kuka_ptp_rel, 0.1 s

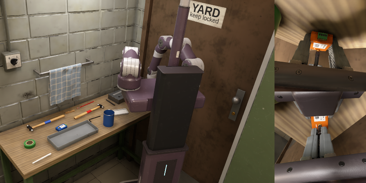R joints -12 57 32 75 0 15 107, 458 -102 67, 1 0 -100, 100 -8 1, 7. L joints -15 83 26 43 62 46 -140, 466 -66 20, -14 -62 -77, 98 -22 -1, 39. Torso joints 862. Base. Camera -1143 556 1011, 84 -29 -47, -27 -96 11

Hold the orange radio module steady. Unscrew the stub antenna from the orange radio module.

R: PTP_REL {A1 0.07, A2 -0.02, A3 0.01, A4 0.03, A5 0.21, A6 -0.09, A7 -12.13}
R: GRIP(0.0)
L: GRIP(29.1)
